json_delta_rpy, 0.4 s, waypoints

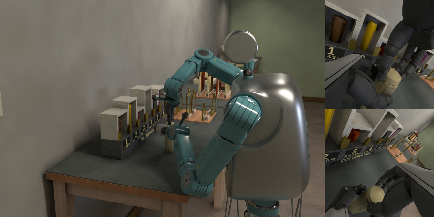R 463 -197 137, 0 0 -100, 27 -96 0, 39, tips 15 19 125, 21 73 125, 3 72 126. L 463 -192 98, 0 -93 -38, -100 0 0, 43, tips 15 -18 124, 21 -76 126, 4 -75 125. Base. Camera -9 1319 612, 31 -92 -25, -95 -32 1

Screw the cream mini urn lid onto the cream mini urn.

{"right": {"position": {"x": -0.6, "y": 1.9, "z": 0.0}, "rotation": {"roll": 0.0, "pitch": 0.2, "yaw": 14.3}, "grip": 0.57, "thumb": {"thumb_x": 0.0, "thumb_y": -7.6, "thumb_z": 0.0}, "index": {"index_x": 0.0, "index_y": 8.4, "index_z": 0.0}, "middle": {"middle_x": 0.1, "middle_y": 7.9, "middle_z": 0.1}}, "left": {"position": {"x": 0.6, "y": 4.4, "z": 0.0}, "rotation": {"roll": -0.2, "pitch": -0.2, "yaw": -0.3}, "grip": 0.55, "thumb": {"thumb_x": 0.0, "thumb_y": 5.1, "thumb_z": 0.0}, "index": {"index_x": 0.0, "index_y": -4.1, "index_z": 0.0}, "middle": {"middle_x": 0.1, "middle_y": -4.7, "middle_z": 0.0}}}
